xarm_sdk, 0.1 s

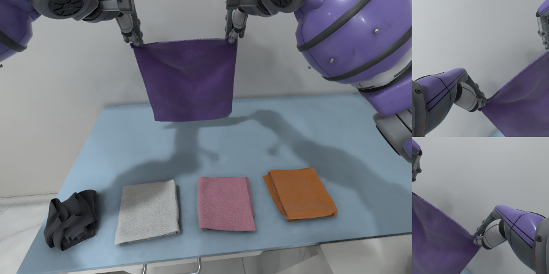R 660 -121 1141, 46 6 -89, 88 12 46, 0, tips 17 38 125, 22 52 126, 5 50 127, -12 47 122. L 661 113 1138, 46 -7 -89, -88 13 -46, 0, tips 14 -41 124, 21 -45 124, 5 -51 127, -12 -47 122. Base. Head -6 46. Camera 178 -8 1277, 69 -7 -72, -10 -100 0
right.set_servo_cartesian([660.3, -121.0, 1140.7, 152.3, 0.0, 97.6])
right.set_gripper_position(0)
right.move_thumb(16.8, 37.5, 125.0)
right.move_index(22.0, 51.7, 126.0)
right.move_middle(4.8, 49.5, 127.0)
right.move_ring(-12.5, 47.0, 121.6)
left.set_servo_cartesian([660.9, 113.0, 1138.0, -152.4, 0.1, -98.7])
left.set_gripper_position(0)
left.move_thumb(13.6, -41.2, 123.9)
left.move_index(21.4, -45.4, 124.0)
left.move_middle(5.1, -51.2, 127.2)
left.move_ring(-12.2, -47.2, 121.7)
base.move(0.0, 0.0, 0.0)
head.move(-5.6, 45.9)

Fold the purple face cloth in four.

right.set_servo_cartesian([660.1, -120.7, 1140.8, 152.4, 0.1, 97.5])
right.move_thumb(19.0, 72.3, 107.6)
right.move_index(18.7, 30.8, 115.8)
right.move_middle(5.0, 36.7, 119.9)
right.move_ring(-12.5, 47.7, 121.6)
left.set_servo_cartesian([660.7, 113.4, 1138.2, -152.4, 0.1, -98.7])
left.move_thumb(19.5, -72.1, 108.0)
left.move_index(18.6, -29.0, 114.8)
left.move_middle(5.0, -38.2, 119.9)
left.move_ring(-12.2, -47.7, 121.7)
base.move(-0.1, 0.0, 0.0)
head.move(-5.7, 45.9)
